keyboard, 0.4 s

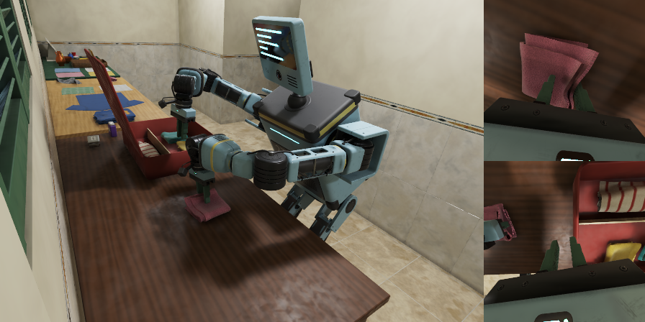R -221 454 1103, -7 100 -4, -68 -2 73, 22. L -104 617 897, 11 98 -13, -60 17 78, 36. Base. Camera 654, 3 45 89, 100 -6 0

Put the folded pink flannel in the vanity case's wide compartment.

R> a1 s1 z20 L> a21 r30 w27 i9 j7
